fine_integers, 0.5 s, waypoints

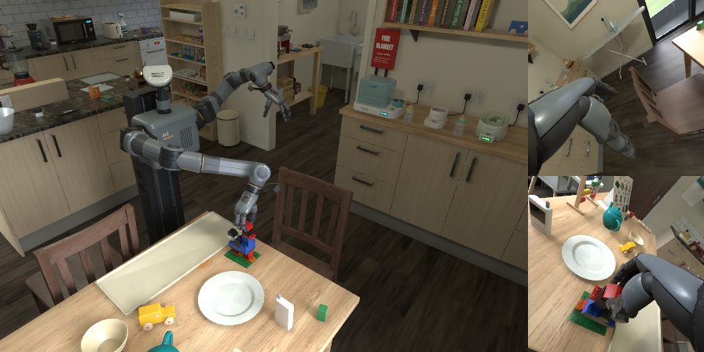R 683 -119 187, 1 0 -100, 0 -100 0, 25, tips 16 25 123, 25 66 125, 6 67 124, -13 42 57. L 432 378 432, 1 0 -100, -97 -26 -1, 96, tips 17 13 122, 29 -106 123, 6 -107 125, -18 -107 121. Base. Camera 1451 -943 1106, -54 66 -52, 77 64 0
68265,-11911,18676,31402,51,125,2514,1613,2509,12314,2525,6606,12467,560,6741,12385,-1350,4221,5650,43237,37841,43220,-24830,19126,-101,9600,1686,1263,12196,2906,-10597,12349,560,-10689,12459,-1799,-10703,12099,0,0,0

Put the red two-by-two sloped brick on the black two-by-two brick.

68197,-12027,17910,31404,49,128,1055,2233,6284,10721,2325,4406,11662,560,5015,11627,-1337,4225,5642,43230,37800,43242,-24878,19155,-33,9600,1685,1263,12196,2906,-10597,12349,560,-10689,12460,-1799,-10703,12099,9,0,6
